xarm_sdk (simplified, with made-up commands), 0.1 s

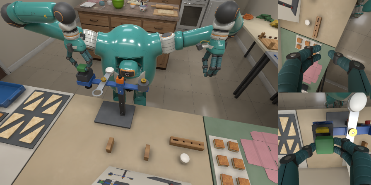R 240 -234 390, 0 0 -100, 24 97 0, 35, tips 0 -26 145, 12 26 146, -12 26 147. L 336 348 423, 21 1 -98, -98 0 -21, 15, tips 0 16 145, 12 -16 147, -12 -16 147. Base. Camera 812 -10 805, -68 8 -73, 7 100 4
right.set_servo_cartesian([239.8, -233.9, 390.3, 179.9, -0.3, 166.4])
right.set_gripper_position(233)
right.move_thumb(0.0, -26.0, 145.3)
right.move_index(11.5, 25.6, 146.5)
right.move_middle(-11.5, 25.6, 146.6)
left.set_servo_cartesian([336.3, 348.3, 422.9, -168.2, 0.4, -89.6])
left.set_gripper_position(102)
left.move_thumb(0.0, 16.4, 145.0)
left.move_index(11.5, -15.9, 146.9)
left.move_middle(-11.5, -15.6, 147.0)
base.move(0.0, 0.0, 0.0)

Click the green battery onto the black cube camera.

right.set_servo_cartesian([239.9, -235.1, 384.3, 179.2, -0.5, 166.4])
right.set_gripper_position(133)
right.move_thumb(0.0, -9.2, 139.7)
right.move_index(11.5, 12.8, 142.6)
right.move_middle(-11.5, 12.8, 142.8)
left.move_thumb(0.0, 16.5, 144.9)
left.move_index(11.5, -15.8, 147.0)
left.move_middle(-11.5, -15.4, 147.0)
